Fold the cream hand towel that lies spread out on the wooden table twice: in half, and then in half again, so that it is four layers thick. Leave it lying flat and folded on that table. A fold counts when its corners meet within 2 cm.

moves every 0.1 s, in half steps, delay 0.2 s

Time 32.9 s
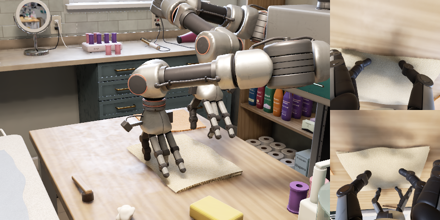C518 R528597526491599491550496413064t500458645i523602629m500540647r477602629e505516609 L495613505501600498450503587063t500542645i523399631m500461647r477397629e567539470

Lt500495500m500505500
L500508500m500505500
Lt500495500m500505500
Lt500495500m500505500
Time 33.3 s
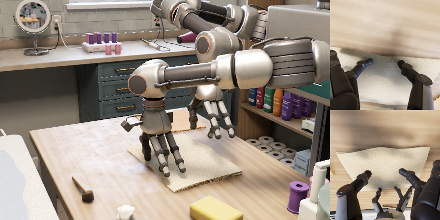C518 R528597526491599491550496413064t500458645i523602629m500540647r477602629e505516609 L495613506501600498450503587057t500539645i523397629m500464647r477397629e567539470

Lm500505500
Lt500495500m500505500
L502506498t500495500m500506500
Lt500495500
L500508498t500495500m500506500
Lt500495500m500506500
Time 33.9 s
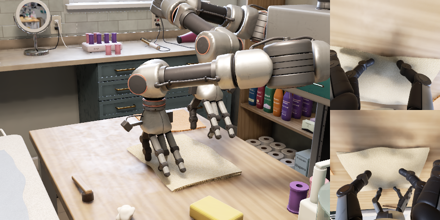C518 R528597526491599491550496413064t500458645i523602629m500540647r477602629e505516609 L495613506501600498450503587050t500536645i523397629m500468647r477397629e567539470

Lt500498500
Lt500499499m500506499
Lm500507499
hold
Lt500499500
Lt500500501m500506499
hold
hold
L500508500m500506500
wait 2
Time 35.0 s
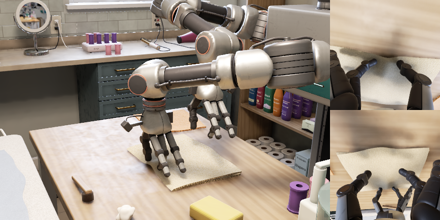C518 R528597526491599491550496413064t500458645i523602629m500540647r477602629e505516609 L495613505501600498451503587045t500537645i523397629m500474647r477397629e567539470

Lm500507499
Lm500507499
Lt500496499m500507498
Lt500484497i500503503m500523491r500503502
Lt500473492i500506505m500536481r500506505
Lt500469489i500506505m500539477r500506505
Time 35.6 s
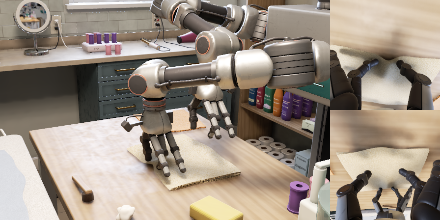C518 R528597526491599491550496413064t500458645i523602629m500540647r477602629e505516609 L495613506501600498451503587036t500535645i523398629m500481646r477398630e567539470

Lt500474490i500506505m500526485r500506505
Lt500480493i500506505m500515494r500506505
Li500506505m500516493r500507505
Lt500507504i500499499m500483511r500497498
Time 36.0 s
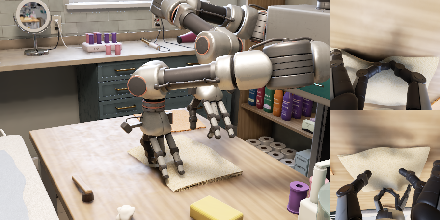C518 R528597526491599491550496413064t500458645i523602629m500540647r477602629e505516609 L495614505502600497450503587000t500517641i523404635m500506635r477405636e567539470

L500502500t500501503i500491492m500488511r500491492
Lt500496502
Lm500498504
Lt500495501m500503501
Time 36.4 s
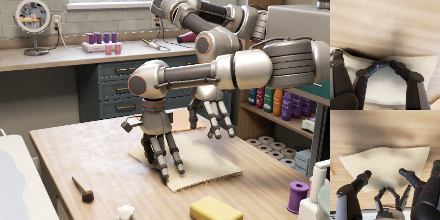C518 R528597526491599491550496413064t500458645i523602629m500540647r477602629e505516609 L495613505501600497450503587004t500517644i523401632m500495646r477402633e567539470

Lt500495500m500505500
Lt500495500
L500508498t500497499m500505498
Lt500486494i500503503m500522488r500497498
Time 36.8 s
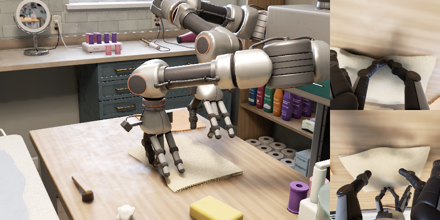C518 R528597526491599491550496413064t500458645i523602629m500540647r477602629e505516609 L495613506501600497450503587000t500514645i523398629m500496648r477402633e567539470

Lt500476487i500505504m500535475r500501500
Lt500472484i500506505m500538469r500504503
L500508498i500506505r500506505
Lt500474485i500506505r500507505
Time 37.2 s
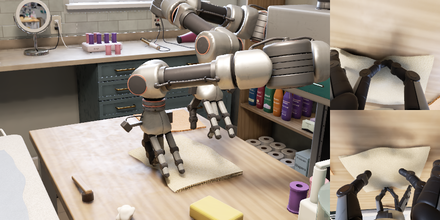C518 R528597526491599491550496413064t500458645i523602629m500540647r477602629e505516609 L495613506502600498450503587000t500511644i523402633m500501645r477403634e567539470

Li500507505r500507505
Li500507504r500506504
Li500507504r500506504
Li500507504
